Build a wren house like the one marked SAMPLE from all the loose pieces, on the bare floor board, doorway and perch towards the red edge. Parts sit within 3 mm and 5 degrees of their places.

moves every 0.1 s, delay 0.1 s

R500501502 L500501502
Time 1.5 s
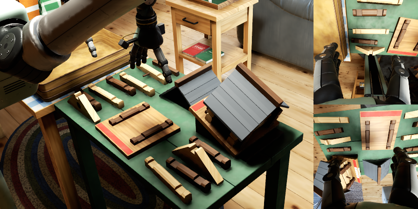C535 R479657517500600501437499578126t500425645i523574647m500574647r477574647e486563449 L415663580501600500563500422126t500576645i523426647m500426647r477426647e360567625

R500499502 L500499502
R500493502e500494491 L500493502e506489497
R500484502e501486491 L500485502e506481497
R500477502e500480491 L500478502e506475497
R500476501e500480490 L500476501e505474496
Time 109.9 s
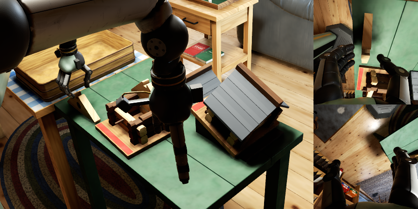C535 R494632396501600501484499599126t500425645i523574647m500574647r477574647e448542341 L408695562500600500577500564055t500538645i523465646m500465647r477464646e355586597

L498500500t500498500i500502500m500502500r500502500
L498506500t500495500i500505500m500505500r500505500
L499513500501500500500t500491500i500508500m500508500r500508500
L499517500t500489500i500510500m500510500r500510500
L500519500t500488500i500511500m500512500r500511500
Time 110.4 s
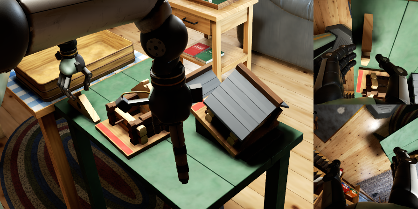C535 R494632396501600501484499599126t500425645i523574647m500574647r477574647e448542341 L407700562500600500577500564041t500531645i523472646m500472647r477472647e358586598

L499516500t500488500i500511500m500511500r500512500
L499511499t500494498i500503499m500503499r500503499
L498505499t500499500i500501500m500501500r500501500
L499501499i500502500
L499500499500500500500t500496499i500502500m500502500r500502500
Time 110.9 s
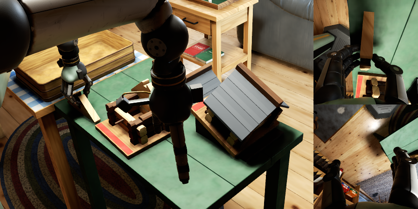C535 R494632396501600501484499599126t500425645i523574647m500574647r477574647e448542341 L407706562500600500577500564025t500522645i523480646m500479647r477479646e362587599

L500499500t500487495i500506498m500507498r500507498
L500494500t500479492i500510497m500510497r500511497
L502487500t500479491i500511496m500511496r500511496
L506476499t500480492i500512496m500512496r500511496
L511465499t500482492
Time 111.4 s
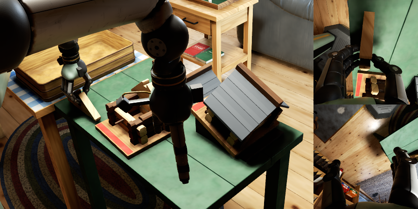C535 R494632396500600501484499599126t500425645i523574647m500574647r477574647e448542341 L409700562500600500577500564020t500519644i523481646m500481646r477481646e359586598

L517457500500501500500t500482493i500511497
L523453500m500511497
L529454498t500483493i500510497r500510497
L533459496500501501500m500510497
L539470491
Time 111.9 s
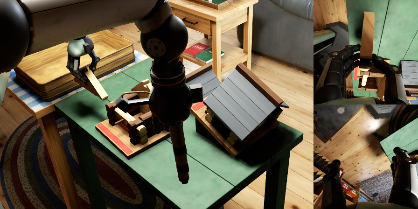C535 R494632396501600501484499599126t500425645i523574647m500574647r477574647e448542341 L422677561500600500578500563020t500519644i523481646m500481646r477481646e365584599

L544480486500501500500t500484494
L545489478500502500500i500509497r500509497
L543495470500502500500m500509497
L538498462500502500500t500485494e565489491
L532499457e566479484
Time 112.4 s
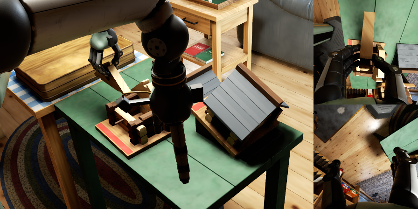C535 R494633396500600501484499599126t500425645i523574647m500574647r477574647e448542341 L444672547499600500579501561021t500519644i523481646m500481646r477481646e397581597

L525500454500501499500e563477478
L518504454500501499500e556485476
L510510462500501500500e545498477
L506513470499501500500e532505483
L502513482
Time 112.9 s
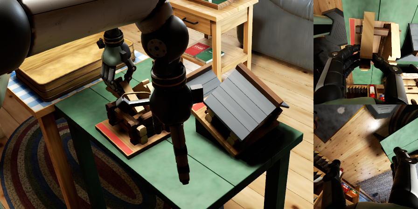C535 R494633396500600501484499599126t500425645i523574647m500574647r477574647e447542340 L453675525499600500581501559021t500520644i523481646m500481646r477481646e424575584

L500510492
L499506497
hold
hold
hold
L499501500500500501500
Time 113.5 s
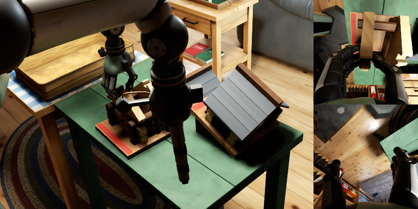C535 R494632396501600501484499599126t500425645i523574647m500574647r477574647e447542340 L453679523499600500581501559021t500520644i523481646m500481646r477481646e426577583

L498504501
L498508501500500501500
L499509500
L499509500
L498507500
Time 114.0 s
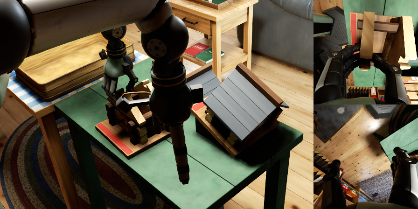C535 R494633396500600501484499599126t500425645i523574647m500574647r477574647e447542340 L453682523498600500581502559021t500519644i523481646m500481646r477481646e427580582

L499505500
L499503499
L499503499
L499503500
hold
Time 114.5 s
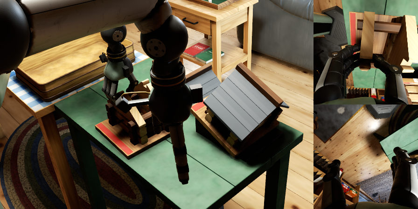C535 R494633396501600501484499599126t500425645i523574647m500574647r477574647e448542341 L453684523498600500581502559020t500520644i523481646m500481646r477481646e427580582

hold
Lt500492498i500505499m500505499r500504499
L499502500t500501500i500501500m500501500r500501500
Li500499500m500499500r500499500
L499501500
L499499500t500500499i500499500m500499500r500499500
L499498500t500501500i500499500m500499500r500499500
L499498500t500505500i500495500m500495500r500495500
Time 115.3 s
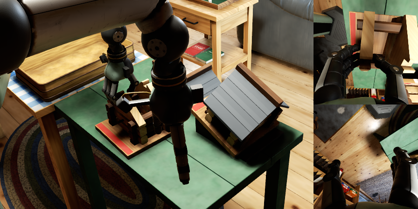C535 R494633396500600501484499599126t500425645i523574647m500574647r477574647e447542340 L453684523498600500581502559025t500522644i523480646m500480647r477479646e427580582

L499497500t500510500i500491500m500491500r500491500
L499493500t500511500i500490500m500490500r500490500
L499488501
L500481504i500496500m500496500
L501475509501500500500
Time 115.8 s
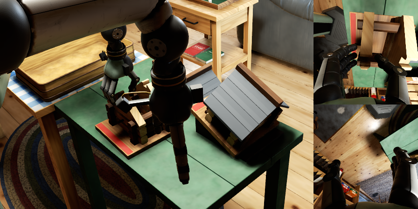C535 R494633396500600501484499599126t500425645i523574647m500574647r477574647e447542340 L453681523498600500581502559046t500533644i523469646m500469647r477469646e426578583

L504476519501500499500e486484507
L507480529501499499500
L510490539501499499500
L512499548502499498500
L512508551502499498500
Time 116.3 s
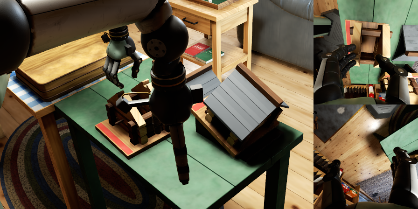C535 R494632396501600501484499599126t500425645i523574647m500574647r477574647e447542340 L458671538500600501580500560048t500534644i523468646m500468647r477468646e414573590

L513512553502499498500
L513515551502499497500
L513518551502499497500e489505504
L512520550502499497500
L513520549503499497500
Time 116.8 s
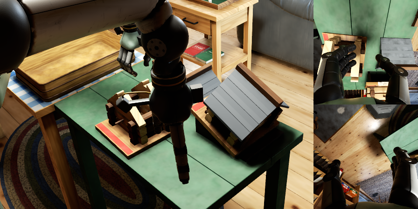C535 R494633396501600501484499599126t500425645i523574647m500574647r477574647e447543340 L467679565504600504579495561048t500534644i523468646m500468647r477468646e405577594

L513521550503499497500
L512521549502499497500
L512521550502499498500
L513521548502499498500
L513521549503499497500
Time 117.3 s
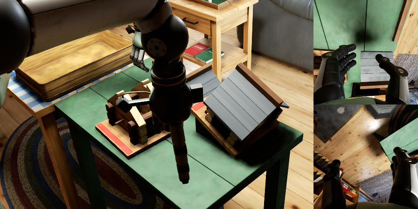C535 R494632396501600501484499599126t500425645i523574647m500574647r477574647e447543340 L476691592507599507577490563048t500534644i523468646m500468647r477468646e407583594

L513521549503499497500
L513520548502499497500
L512519545502499497500
L510517539
L509513531502500498500
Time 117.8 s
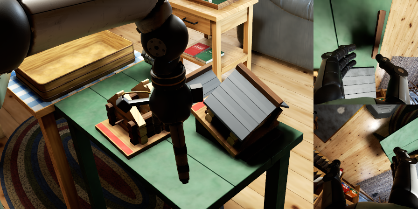C535 R494632396501600501484499599126t500425645i523574647m500574647r477574647e447543340 L484703619511599510575485564048t500534644i523468646m500468647r477468646e418592588

L506508521
L503504512
L501501504501500499500
hold
hold
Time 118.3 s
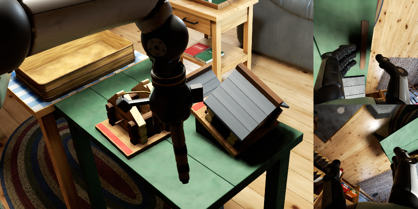C535 R494632396501600501484499599126t500425645i523574647m500574647r477574647e447543340 L487707627513599511575483564048t500534644i523468646m500468647r477468646e422596585

hold
hold
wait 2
L499498498
hold
hold
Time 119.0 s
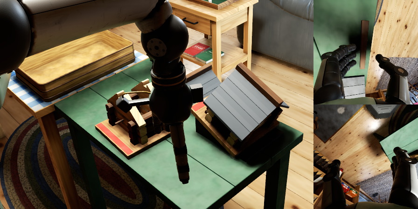C535 R494632396500600501484499599126t500425645i523574647m500574647r477574647e447543340 L487707627513598512575483564048t500534644i523468646m500468647r477468646e422596585

hold
L499505499t500497500i500503500m500504500r500503500
L499512498t500494500i500507500m500507500r500506500
L499517497t500491500i500510500m500510500r500510500
L499518498t500489500i500511500m500511500r500511500
L498515499t500489500i500511500m500511500r500511500
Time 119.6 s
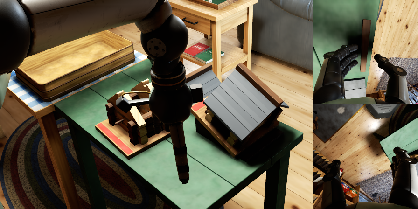C535 R494632396501600501484499599126t500425645i523574647m500574647r477574647e447543340 L487713627513599511575483564034t500528644i523476647m500476647r477476646e424602582

L499510499t500489500i500505500m500505500r500509500
L499504499t500496500i500505500m500505500r500505500
L499501498t500496500i500504500m500504500r500503500
Lt500497499i500502499m500502499
L498498499t500488496i500505498m500505498r500506498
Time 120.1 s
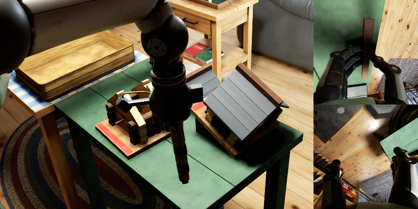C535 R494632396501600501484499599126t500425645i523574647m500574647r477574647e447543340 L487717627513598512575483564016t500519645i523485647m500485647r477485647e425605580

L498493498t500481491i500508496m500509496r500509496
L498487495500498500500t500482492i500509497r500509496
L497480487500494500500i500510497m500510496r500510496
L494474478500490500500t500485494
L492472467500486500500
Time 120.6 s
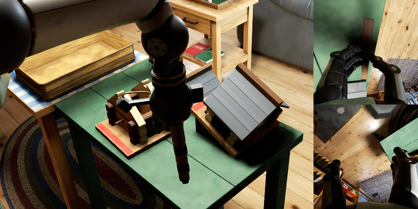C535 R494632396500600501484499599126t500425645i523574647m500574647r477574647e447543340 L486711623512598512571482568013t500516644i523485646m500485646r477485646e419596586

L491473460500483500500
L492474456499482500500m500510497
L492475455499481500500
L492476455500481501500i500509497m500509497
L492475455500481501500e502490500
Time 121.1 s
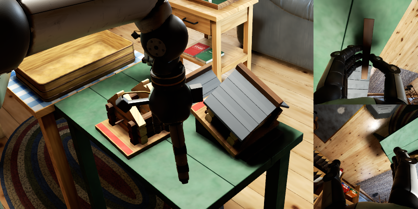C535 R494632396500600501484499599126t500425645i523574647m500574647r477574647e447543340 L481697602509598516546482587013t500516644i523485646m500485647r477486646e410589592

L491475455499480500500e505489499
L491476455499480500500t500486495r500509497e506492498
L491476455500481501500
L491476455500481501500i500508497e515491494
Re502499503 L492476456500481500500m500508497e519481492
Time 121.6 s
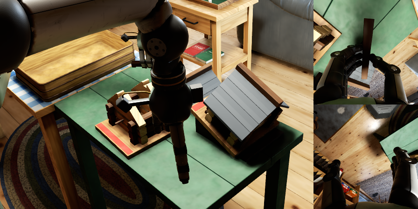C535 R494632396500600501484499599126t500425645i523574647m500574647r477574647e448542340 L475684578502598517512482598013t500516644i523485647m500485647r477486646e413583591

Re501499502 L492475456499481500500t500487495e522474489
L491475456499480501500r500508497e524470486
L491477457500480501500t500488495i500507497e525468483
L492479456500480500500m500507497e525472481
L492482456500481500500e524475480
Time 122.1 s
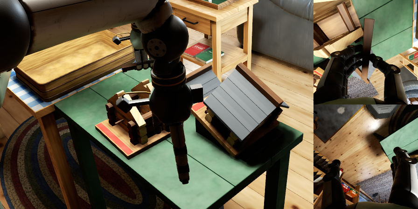C535 R494633396500600501484499599126t500425645i523574647m500574647r477574647e447542341 L470671555496598517476483596013t500516644i523485646m500485647r477486646e424568583

L491488457499481501500e524481479
L491494459499481501500e524485477
L492502464500483500500e522493480
L493510470500487500500e519503485
L495513481499492500500
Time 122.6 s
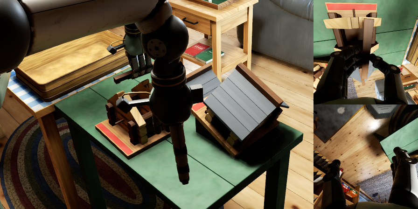C535 R494633396500600501484499599126t500425645i523574647m500574647r477574647e447542341 L465668533491598515447483583013t500516644i523485646m500485646r477486646e435562573

L497511491499496500500
L498507497
hold
hold
hold
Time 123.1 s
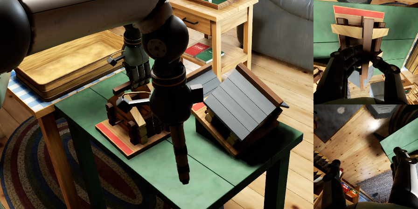C535 R494633396500600501484499599126t500425645i523574647m500574647r477574647e447542341 L464673529490599514442483580013t500516644i523485646m500485646r477486646e437564571

hold
hold
L499500501
hold
L499499501
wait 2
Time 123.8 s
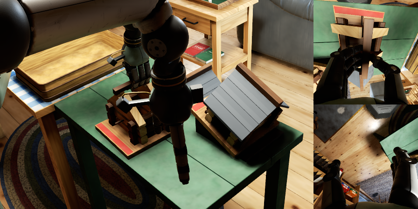C535 R494633396500600501484499599126t500425645i523574647m500574647r477574647e447542341 L464673530490599513442483580013t500516644i523485646m500485646r477486646e436564572

L498503501501500499500
L496506501501501498500
L496510500
L498513500
L499512500
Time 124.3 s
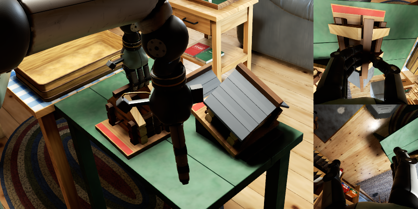C535 R494632396501600501484499599126t500425645i523574647m500574647r477574647e447542341 L463677530492599514443483580013t500516644i523485646m500485646r477486646e437567572

L498510500
L498510501
L498508501t500486494i500508497m500508497r500509496
L498504501t500485494r500509497
Lt500484493
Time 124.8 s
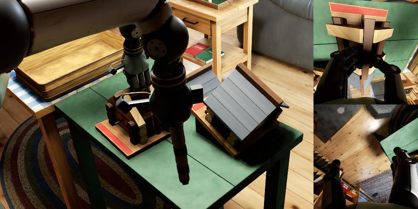C535 R494633396500600501484499599126t500425645i523574647m500574647r477574647e447542341 L464680530492599514443484580013t500517644i523486645m500486646r477487645e438569571

Lt500483493i500508498m500508498r500509497
hold
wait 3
L498499501
L498496501
L498491501
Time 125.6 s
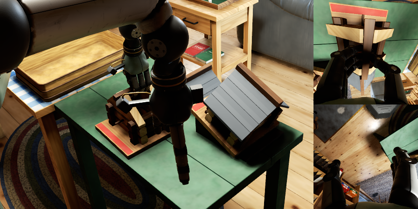C535 R494633396500600501484499599126t500425645i523574647m500574647r477574647e447542341 L463680530492599514443484580013t500517644i523486646m500486646r477486646e438569572

L499486501t500485493i500508497m500507497r500509497
L499486501t500485494r500508497
L498490500t500486494i500508497m500507498e500492498
L499495499
Li500507497
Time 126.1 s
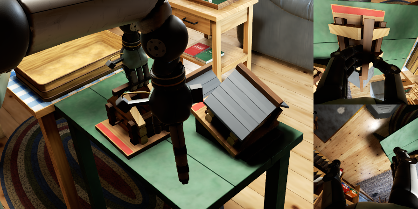C535 R494632396501600501484499599126t500425645i523574647m500574647r477574647e447542341 L463675530492599514443484580013t500516644i523486646m500486646r477486646e437565572

hold
hold
L498502501500501499500
L498505501500501498500
L498508501
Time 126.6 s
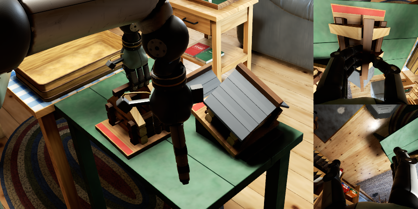C535 R494633396500600501484499599126t500425645i523574647m500574647r477574647e447542341 L463676530493599514443484581013t500516644i523485646m500486647r477486646e436566572

L499511501500500499500
L500511500
L499510500
L498508500
L498506500
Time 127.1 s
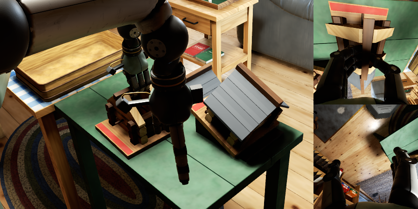C535 R494633396500600501484499599126t500425645i523574647m500574647r477574647e447542341 L463681530494599514443485581013t500516644i523485646m500486647r477486646e437569572

hold
Lt500485494i500508498m500508497
hold
hold
L498502501
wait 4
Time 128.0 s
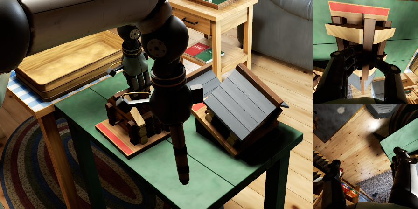C535 R494633396500600501484499599126t500425645i523574647m500574647r477574647e447542341 L463681530494599514443485581013t500517644i523486646m500486646r477486645e437569572

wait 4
Lt500488495i500505498m500506498r500506498
L498500501t500496499i500502500m500502500r500502500
L498499501t500501500i500499500m500499500r500499500
hold
L498499501t500501500i500499500m500499500r500499500
L498498500
Lt500503500i500497500m500497500r500497500
L499497500t500507500i500492500m500491500r500493500
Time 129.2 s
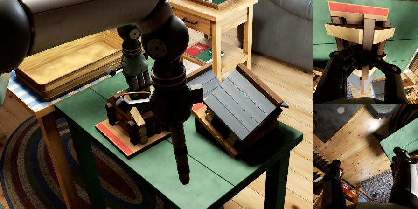C535 R494633396500600501484499599126t500425645i523574647m500574647r477574647e447542341 L463681530494599514443485581017t500519645i523483646m500483647r477484646e437569572

L500492501t500510500i500489500m500488499r500489500
L502486501t500512500i500488500m500488499r500488500
L509479503t500511500i500490500m500491500r500489500
L519477507499499499500t500507500i500494500
L533483514498498499500e499491499
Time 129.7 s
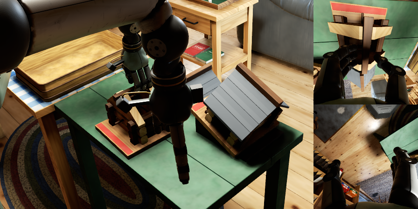C535 R494632396501600501484499599126t500425645i523574647m500574647r477574647e447542341 L466674531494599514443485581045t500532645i523469647m500469646r477469646e436565573

L542493519497498499500e504495495
L547501525497498498500m500499500e507502494
L546506528497498498500e509509494
L543510532497498498500e510511493
L540513535497498497500e509519495
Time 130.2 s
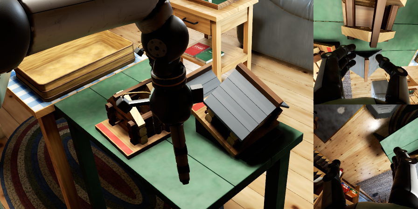C535 R494633396500600501484499599126t500425645i523574647m500574647r477574647e447542341 L490673542496600508440491579049t500534645i523467646m500467647r477467646e439566570

L536515539497498497500e508523496
L532515541497498497500
L529514542497498497500
L524512539497498497500e510526489
L515509529
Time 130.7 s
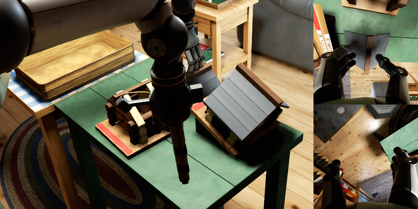C535 R494632396501600501484499599126t500425645i523574647m500574647r477574647e447542340 L510681562499600501436498577049t500534645i523467646m500467647r477467646e443578566

L507505517
L503501507500500499500
L500500502
hold
hold
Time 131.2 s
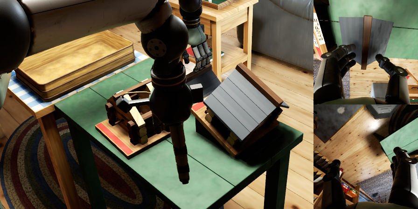C535 R494632396501600501484499599126t500425645i523574647m500574647r477574647e447542340 L514683569500600499436500577049t500534645i523467646m500467647r477467646e445581564

hold
hold
hold
L497499499
hold
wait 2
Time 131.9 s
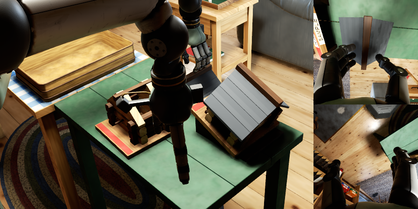C535 R494632396500600501484499599126t500425645i523574647m500574647r477574647e447542340 L514683569500600500436500577049t500534645i523467646m500467647r477467646e445581565

L498506499t500497500i500503500m500503500r500503500
L497513498t500493500i500507500m500507500r500506500
L497519498499500499500t500490500i500510500m500510500r500509500
L498520498t500488500i500511500m500511500r500511500
L498516499t500488500i500511500m500512500r500511500
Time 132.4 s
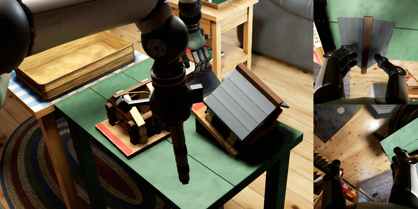C535 R494633396500600501484499599126t500425645i523574647m500574647r477574647e447542340 L513690568501600499436501576034t500527645i523475647m500475647r477474646e445586564

L499511499t500490500i500507500m500507500r500511500
L499505499t500494498i500503499m500503499r500502499
L498501499t500488495i500507498m500507498r500505498
Lt500482491i500510496m500510496r500508497
Lt500481491i500511496m500511496r500510497
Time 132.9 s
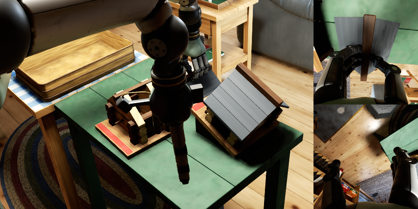C535 R494633396500600501484499599126t500425645i523574647m500574647r477574647e447542340 L513694568501600499436502576015t500517644i523484646m500484646r477483646e445588563

L497494499t500480491i500511496m500512496r500510497
L496488498
L493479495
L489469492
L483461487500501500500
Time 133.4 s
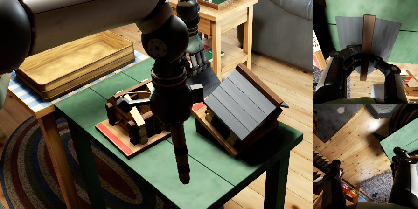C535 R494633396500600501484499599126t500425645i523574647m500574647r477574647e447542340 L511686566501600499436502577014t500516644i523484646m500484646r477483646e442582568

L478456484e482471517
L475454481500501501500e483472514
L473454478e481473513
L470460475499501501500
L467465473
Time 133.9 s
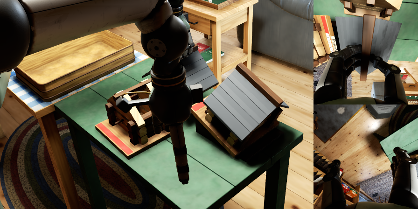C535 R494633396500600501484499599126t500425645i523574647m500574647r477574647e447542340 L497663556501600499437501578014t500516643i523484646m500484646r477483646e430568579

L464472470500502500500e482479508
L461480468e484480506
L458487465500501501500e487490506
L458494464499501501500e491498505
L462504468499502501500e496501502
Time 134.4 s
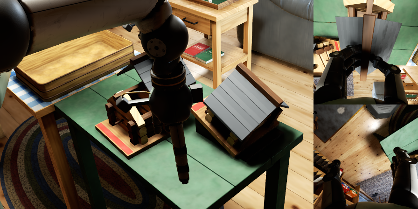C535 R494632396500600501484499599126t500425645i523574647m500574647r477574647e447542341 L475654540502600500439501580014t500516643i523484646m500484646r477483646e420561584

L467512473e501505500
L476518480
L483520485
L489517492500501500500
L494512496t500482492r500511496
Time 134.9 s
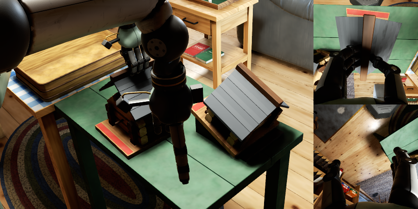C535 R494633396500600501484499599126t500425645i523574647m500574647r477574647e447542341 L464663530501600500441501581014t500516643i523484646m500484646r477483646e422565584

hold
L499500499
hold
hold
L497501500499499499500
L496505500498499498500
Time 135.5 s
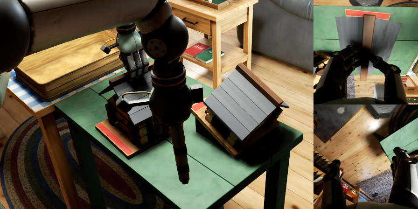C535 R494633396500600501484499599126t500425645i523574647m500574647r477574647e447542341 L463665530501600499441501581014t500516644i523484646m500484646r477484646e422566585

L497509501498500498500
L498511500
L499510500
L499507499
L500505499
